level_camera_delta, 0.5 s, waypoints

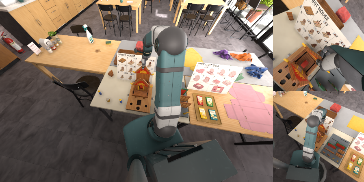R 61 574 580, -5 82 -57, 6 57 82, 1, tips 20 61 115, 23 76 98, 5 78 105. Base. Head -17 58. Camera 864, 0 85 53, 100 0 0

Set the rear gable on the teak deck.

R500530500500500500499t503519484i500497500m500497500 B500500500
